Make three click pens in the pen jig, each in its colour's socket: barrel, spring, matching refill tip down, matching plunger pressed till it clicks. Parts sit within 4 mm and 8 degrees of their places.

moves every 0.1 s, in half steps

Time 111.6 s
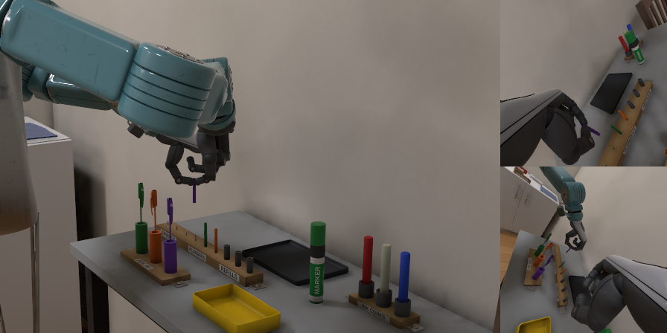C515 R486595585501599511514489598005t517532606i518562608m506543574e478541484 L473615647508600502402508481000t518464606i520448608m507457565e381565676

L497432437496518530500
L496452433497520534500m500498499
L497468430497520534500
L497476426497520532500
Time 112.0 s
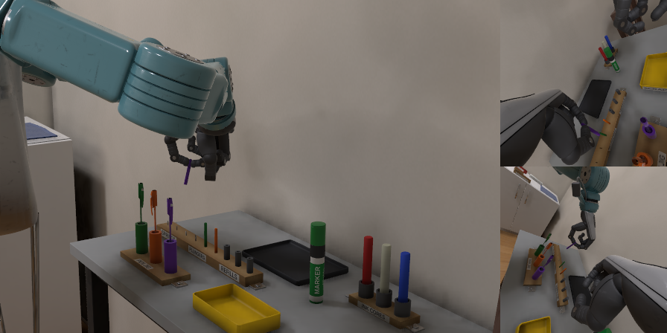C515 R486595585502599511514489598005t517532606i518562608m506543574e478541484 L472604634486599500401486494000t518464606i520448608m507455563e393558673

L496482424497516527500
L493490428498510517500
L494498437499506510500
L495502450e520498475
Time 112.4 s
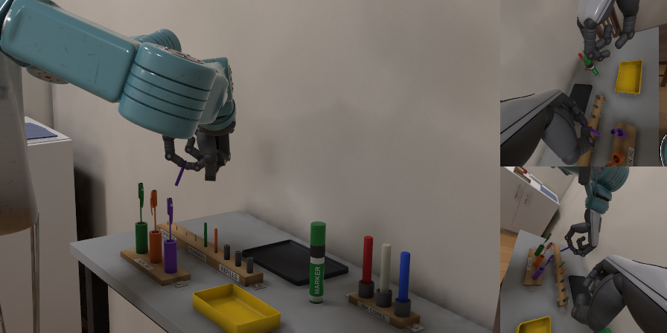C515 R486595585501599511514489598005t517532606i518562608m506543574e478541484 L470601619473596501404473503000t518464606i520448608m507455563e402555664

L496504465
hold
hold
hold
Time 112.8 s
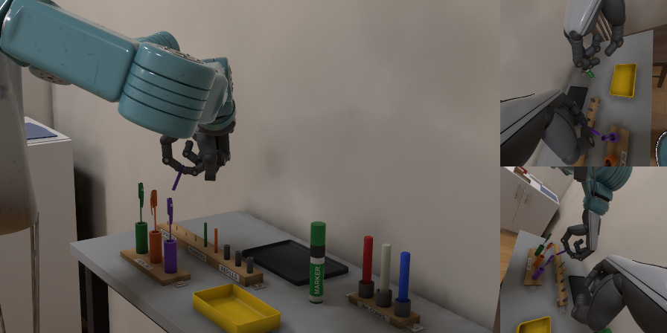C515 R486595585501599511514489598005t517532606i518562608m506543574e478541484 L470602614472596500404472503000t518464606i520448608m507455563e404555662

hold
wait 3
L494506501
L489514501
L489518501
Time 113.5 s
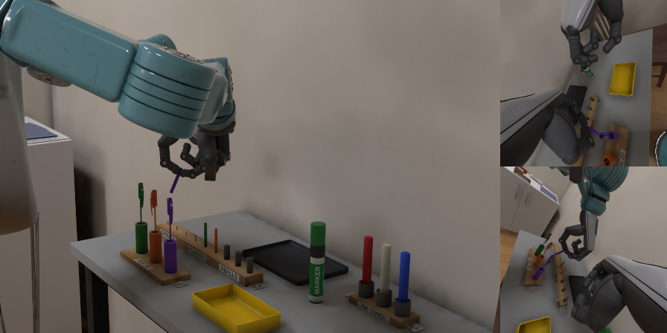C515 R486595585501599511514489598005t517532606i518562608m506543574e478541484 L468603615472596500404472503000t518464606i520448608m507455563e403556663

L492518502
L496514500
L498512501
L500508500
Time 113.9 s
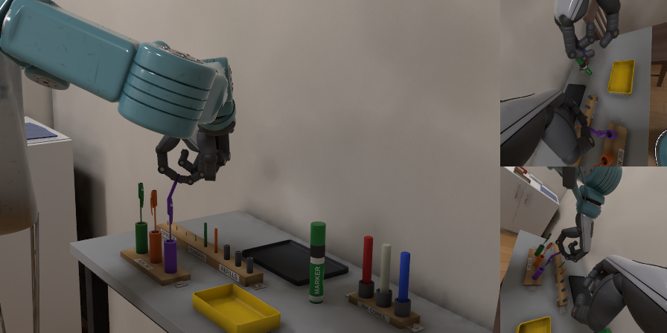C515 R486595585501599511514489598005t517532606i518562608m506543574e478541484 L468606615472596500404472503000t518464606i520448608m507455563e402558663

hold
hold
hold
L498500501501500493500
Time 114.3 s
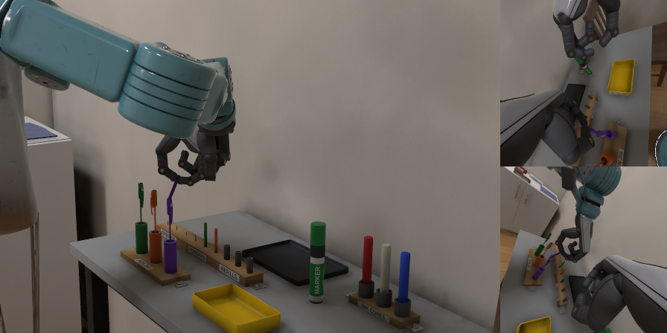C515 R486595585501599511514489598005t517532606i518562608m506543574e478541484 L468606615473596500404473503000t518464606i520448608m507455563e402558663

L494500501501500486500
L488500500501500477500
L486500499500500468500
L486502499500500463500
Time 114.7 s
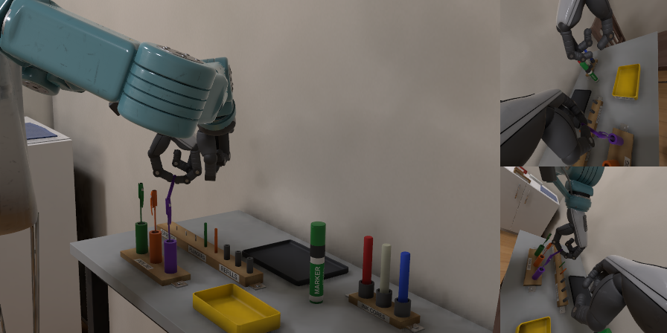C515 R486595585501599511514489598005t517532606i518562608m506543574e478541484 L466606615491600501400491503000t518464606i520447608m507455563e396561667

L487502501501500465500
L488504500502500471500
L491506500500500479500
L495516499500500488500
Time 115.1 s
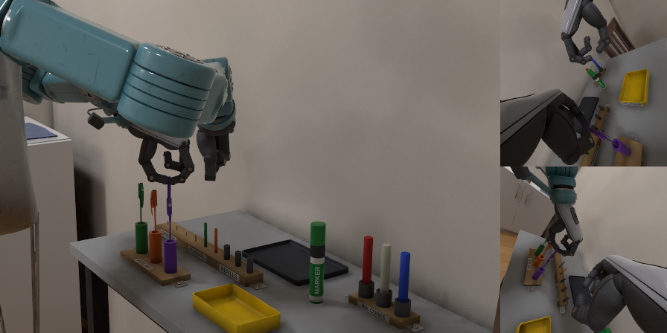C515 R486595585501599511514489598005t517532606i518562608m506543574e478541484 L465607615509600502400509503000t518464606i520447608m507455563e388566670

L499526498
L500532500500500500500e495506499
L500526500
L501516502
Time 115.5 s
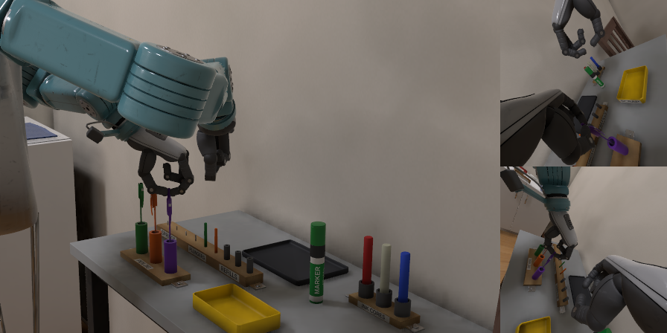C515 R486595585501599511514489598005t517532606i518562608m506543574e478541484 L465613615511599502401510503000t518464606i520447608m507455563e386568670

L500506500
hold
hold
L500502500t501498500i500502499
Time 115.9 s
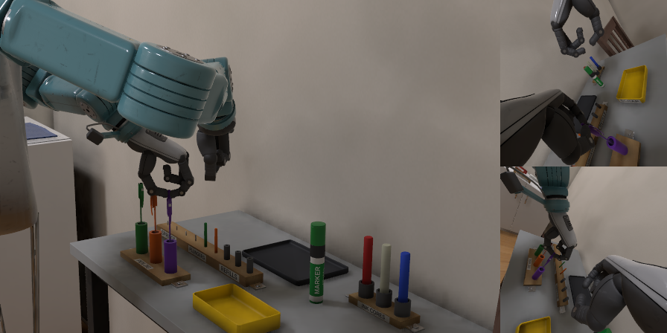C515 R486595585501599511514489598005t517532606i518562608m506543574e478541484 L465613615511599501401511503000t518464606i520447608m507455563e386568670

Lt500499500i500501500
L500502500t500501500i500499500
Lt500502500i500498500
L500498500t500503500i500497500
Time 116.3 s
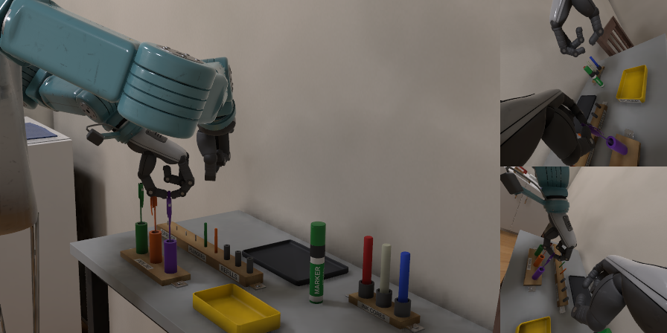C515 R486595585501599511514489598005t517532606i518562608m506543574e478541484 L465614615511599501401510503000t518466606i519446608m507455563e386568670

L498492501t500503501i500497500
L498484501t500503500i499493500m500501504
L500482500t500501500m500502507
L511488499499500505500t500499499m500502507
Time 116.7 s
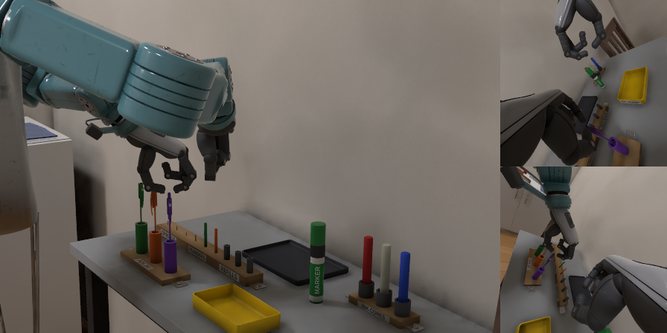C515 R486595585501599511514489598005t517532606i518562608m506543574e478541484 L464611615510599501401510503005t518468606i519439608m507457568e386568670

L522496499500500512500t500499500m500500506
L527504499499500514500i500500499m500500505
L524508498499500514500
L515512498
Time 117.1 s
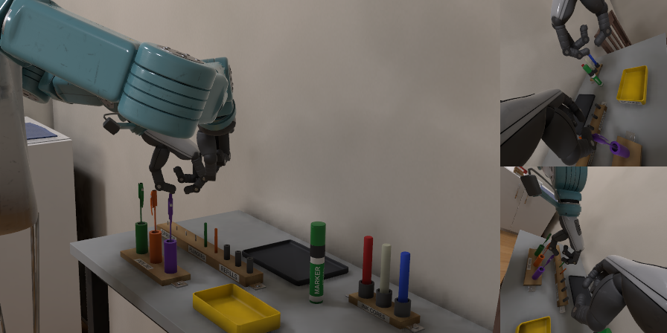C515 R486595585502599511514489598005t517532606i518562608m506543574e478541484 L469612614500600501400500503004t518467606i518439608m507457574e392565667

L504518500
L500522500
L500522500
L500522500
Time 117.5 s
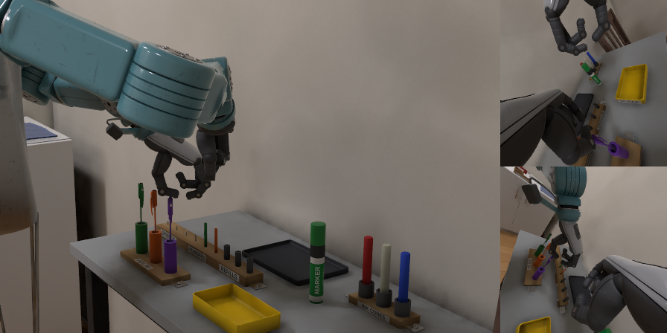C515 R486595585502599511514489598005t517532606i518562608m506543574e478541484 L470614614501600500400501503002t518465604i518439608m507457574e392566666

L498524501499500503500
L497522502t500503503
hold
Lt501505505
Lt501505506
Lt501506506
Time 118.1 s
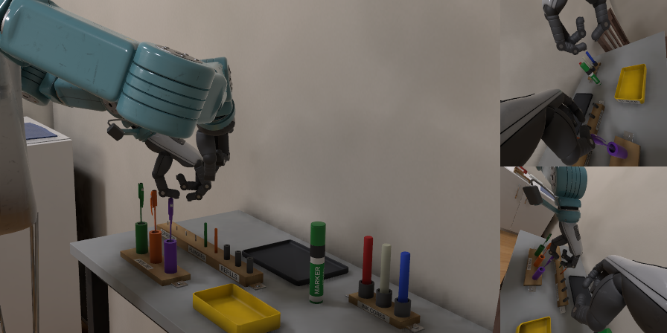C515 R486595585502599511514489598005t517532606i518562608m506543574e478541484 L470615614500600500400500504002t517465603i518439608m507457574e392566666

L497510502t501506506
L497492502t501507506
L506476515501500497500t500506506
L524464534500502491500t500504504e498476524
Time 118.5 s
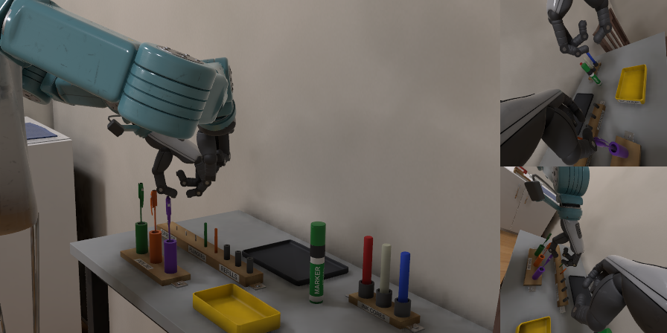C515 R486595585501599511514489598005t517532606i518562608m506543574e478541484 L470612615499600500400499503007t518470609i518439608m507457574e393565667

L541476555499504487500t500502502e494476529
L552502567500506484500t500498498e490486522
L550538568499504487500t500496496e487502510
L541568552500502491500e493514495
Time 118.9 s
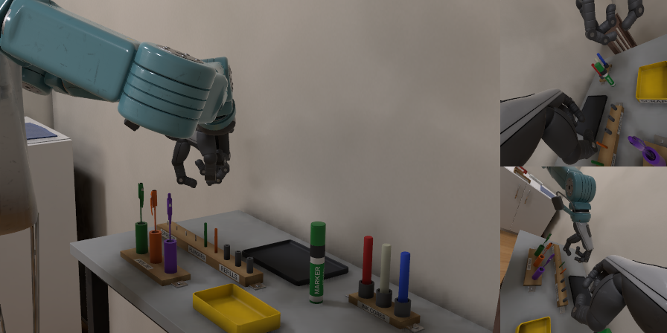C515 R486595585502599511514489598005t517532606i518562608m506543574e478541484 L480612627509600500401509507007t518470609i518439608m507457574e391562671

L529588539500502496500
L522592527t500499499
L514582517
L507564508
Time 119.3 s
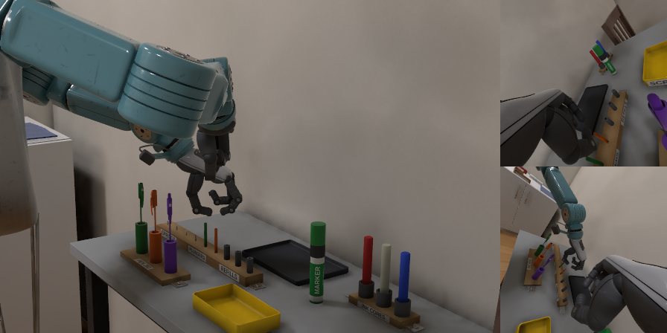C515 R486595585501599511514489598005t517532606i518562608m506543574e478541484 L485630634510599499401510508005t518468606i518439608m507457574e392567666

L502546503
L500536500
L500526500
hold
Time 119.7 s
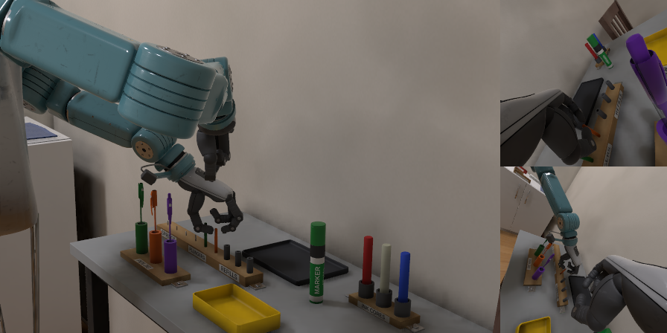C515 R486595585502599511514489598005t517532606i518562608m506543574e478541484 L485638634511599499401511508005t518467606i518439608m507457574e392570663

hold
hold
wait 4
L502502499
Lt500498500i500502500
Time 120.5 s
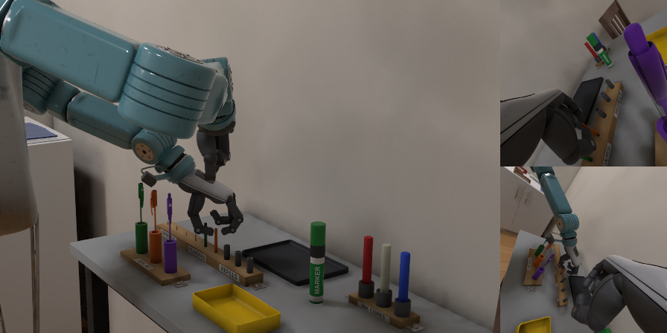C515 R486595585501599511514489598005t517532606i518562608m506543574e478541484 L485638634511599499401511507005t518467606i518439608m507457574e392570662

L502500499t500496500i500505500
L500498500
L500496500t499497500i500505500
Lt500498500i501505500
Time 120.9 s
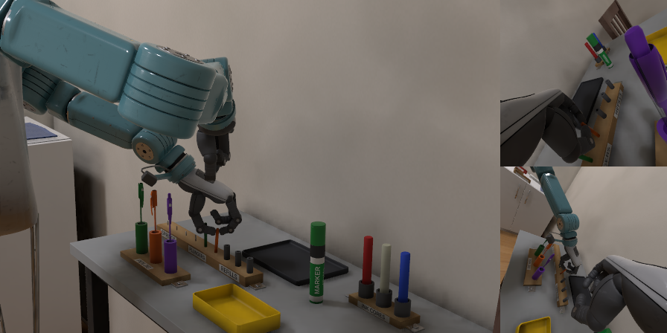C515 R486595585501599511514489598005t517532606i518562608m506543574e478541484 L485638634511599499401511508000t517464607i519444608m507457574e392570662

L500498500t500498500i501505500
Lt500502499i500500499
Lt500499498i500501498m500500498
Lt501497497i500502497m500500497
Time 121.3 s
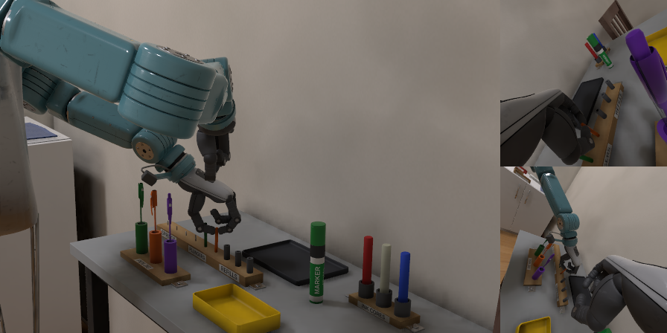C515 R486595585501599511514489598005t517532606i518562608m506543574e478541484 L485638634511599499401511508000t517464606i519446607m507457573e392570663

Li500502499m500500497
L500492500i501503499m500500497
L500478500m500500497
L497454499t500497499m500500497
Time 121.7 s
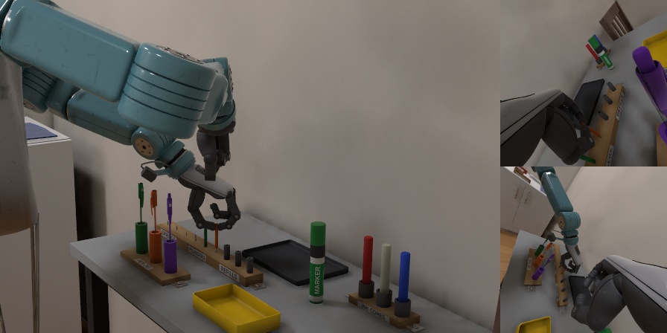C515 R486595585501599511514489598005t517532606i518562608m506543574e478541484 L485635634511599500401511508000t518463605i520447607m507457569e392569663

L495432499i500503499m500500497e497474532
L492412498m500500497e498464538
L487402498500498504500m500500497
L480402493498494513500
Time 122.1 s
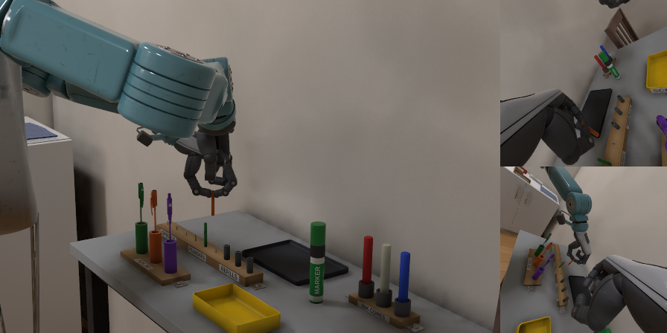C515 R486595585501599511514489598005t517532606i518562608m506543574e478541484 L483616634509600500401509506000t517463605i519447607m507457565e391563670

L468412488499490523500t501496499m500499498
L461432488500486532500
L456452488500484537500
L451468487499484535500
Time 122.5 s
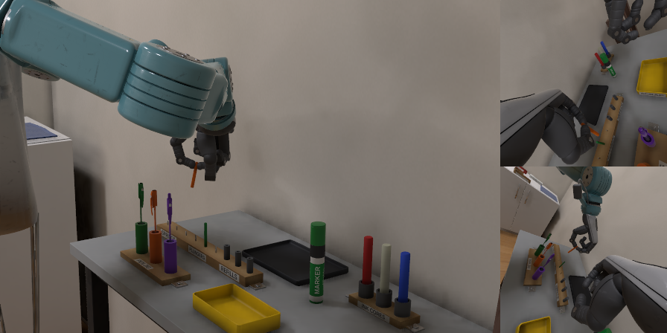C515 R486595585501599511514489598005t517532606i518562608m506543574e478541484 L474604631488599499401488496000t518463606i519447607m507456564e395555673

L444478483498486533500
L442488483499490526500e506486503
L450496485500494516500
L465502490
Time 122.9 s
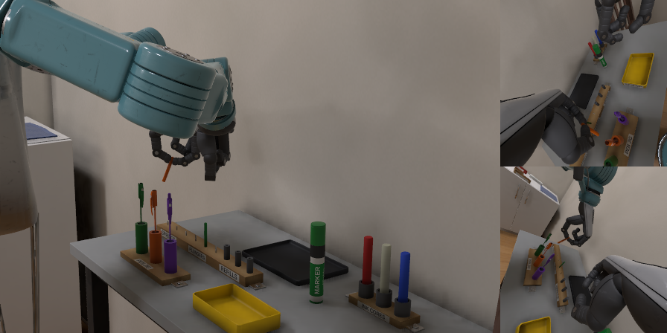C515 R486595585501599511514489598005t517532606i518562608m506543574e478541484 L462601628473596497404473490000t518463606i519447607m507456564e396553674

hold
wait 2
L500500500
hold
hold
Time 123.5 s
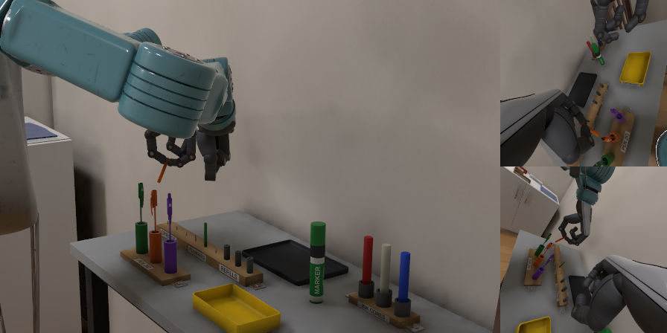C515 R486595585501599511514489598005t517532606i518562608m506543574e478541484 L461601628473596497404472490000t518463606i519447607m507456564e395553674

hold
L495506499
L488514500
L486516499
L490516499
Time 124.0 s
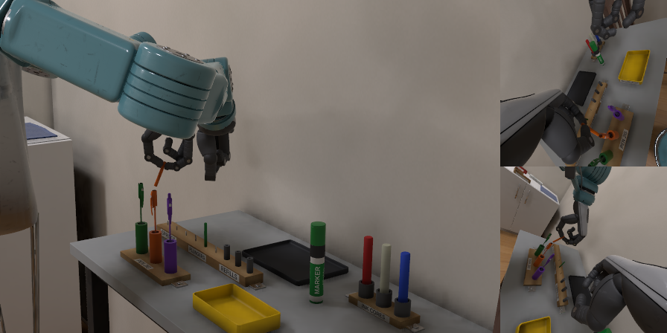C515 R486595585501599511514489598005t517532606i518562608m506543574e478541484 L459604627472596497404472490000t518463606i519447607m507456564e393554675

L495514499
L497514499
L500508500
hold
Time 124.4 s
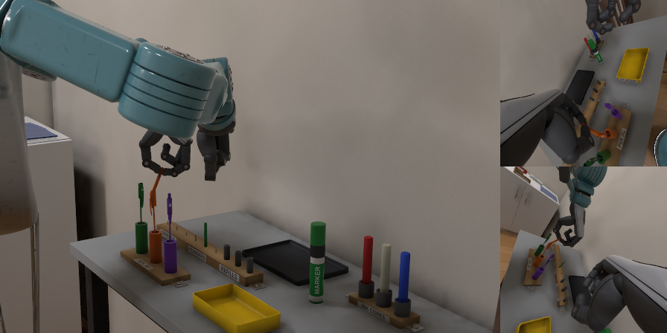C515 R486595585501599511514489598005t517532606i518562608m506543574e478541484 L458606627472596497404472490000t518463606i519447607m507456564e393556674

hold
hold
hold
L497500499501500495500
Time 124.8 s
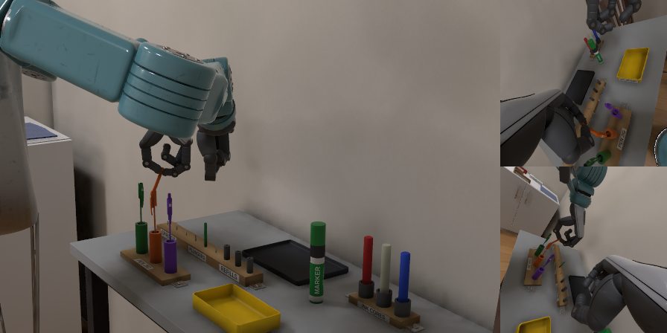C515 R486595585501599511514489598005t517532606i518562608m506543574e478541484 L459606627473596497404472490000t518463606i519447607m507456564e393556674

L496500500501500486500
L491500500501498477500
L487500501501500469500
L484502500503500464500
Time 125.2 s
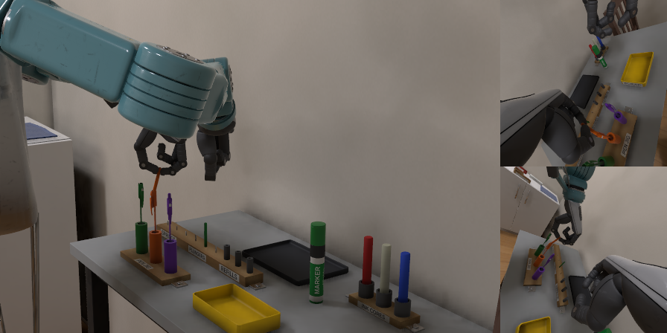C515 R486595585501599511514489598005t517532606i518562608m506543574e478541484 L458606627487599498401487490000t518463606i519447607m507456564e387558677

L486502499503500464500
L487504498500500472500
L493508499501500481500
L497518499
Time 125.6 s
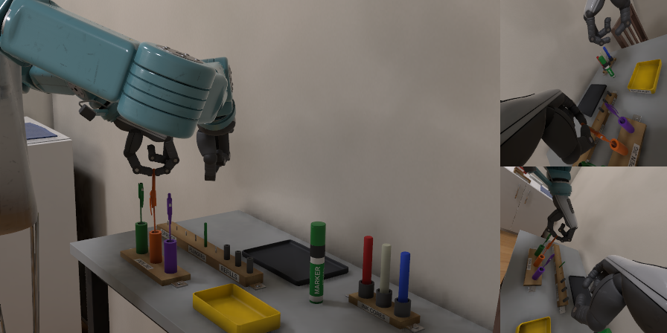C515 R486595585501599511514489598005t517532606i518562608m506543574e478541484 L456607627508600499401508490000t518463606i519447607m507456564e378563679

L500528500501500497500
L500530500
L499526498e496506498
L500516500
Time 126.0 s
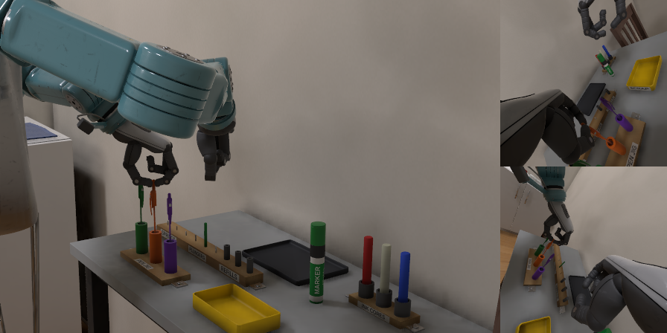C515 R486595585501599511514489598005t517532606i518562608m506543574e478541484 L456613627509600499401509490000t518463606i519447607m507456564e376565678

hold
hold
hold
Lt500498499i500502499
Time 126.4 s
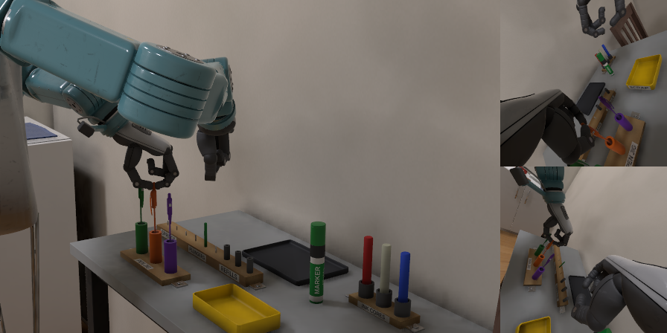C515 R486595585501599511514489598005t517532606i518562608m506543574e478541484 L456613627509600499401509490000t518463606i519447607m507456564e376565678

L500502500t500499500i500501500
Lt500501500i500499500
Lt500502500i500498500
L500496500t500503500i500497500
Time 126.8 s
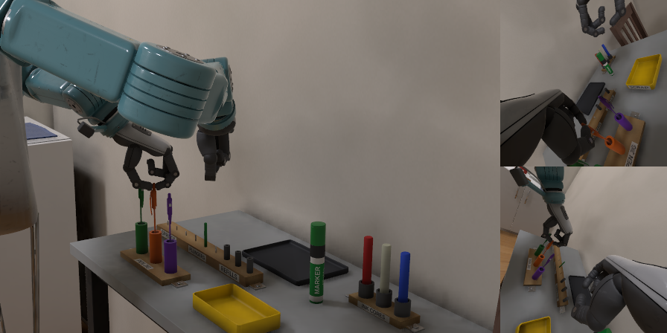C515 R486595585501599511514489598005t517532606i518562608m506543574e478541484 L456614627509600499401509490000t518464606i519445608m507456564e376565678

L499490498t500503501i499497500
L500486500t500503500i499495500m500500502
L501484502t500501500m500501506
L511490503500500504500m500500506
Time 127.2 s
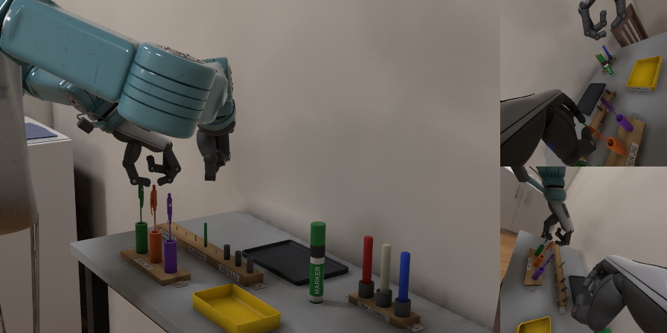C515 R486595585501599511514489598005t517532606i518562608m506543574e478541484 L456611627509600499401509490004t517467606i518440608m507456566e377564679

L522496502501498511500i500499500m499500506
L528504500501498513500m500500502
L526508501501500513500m500500502
L514514501m500500502
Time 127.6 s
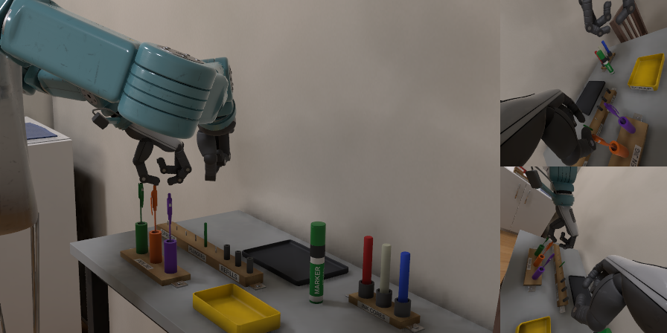C515 R486595585501599511514489598005t517532606i518562608m506543574e478541484 L460611627501600500401501489004t517467606i518439608m507456571e383563677

L504518500
L498522501m500500502
L498522501
L498520501
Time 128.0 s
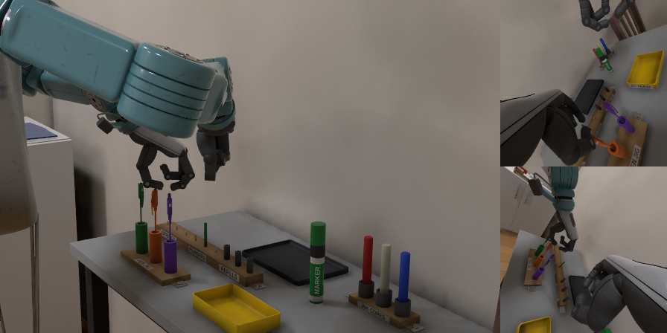C515 R486595585502599511514489598005t517532606i518562608m506543574e478541484 L461614628500600500401500489002t517465604i518439608m506457574e383563676

L497522499
L498522501t501503503
Lt501504504
Lt501505505
Lt501505506
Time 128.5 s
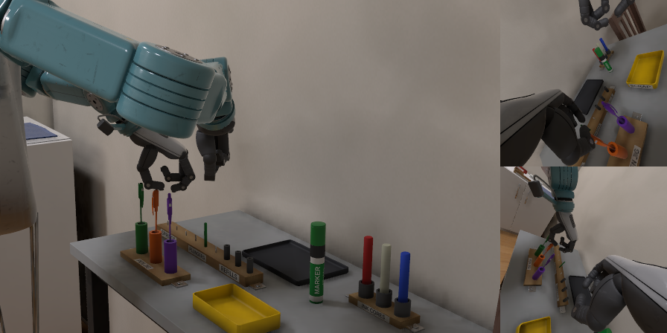C515 R486595585502599511514489598005t517532606i518562608m506543574e478541484 L461615627500600500401500489002t517465603i518439608m507456574e383564676

Lt501506506
L496510500t501506506
L496492500t501506507e503492505
L509478511501494497500t500506506
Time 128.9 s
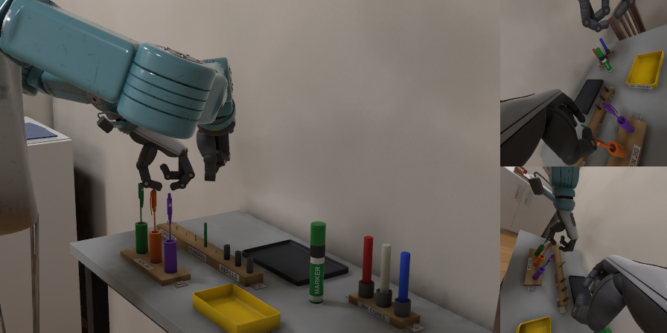C515 R486595585501599511514489598005t517532606i518562608m506543574e478541484 L461613627499600500401499489006t518469608i518439608m507456574e384563676

L529466527502488492500
R500500500 L547478542502482487500
L562504552503478485500t500498498
L561540550504482486500t500496496
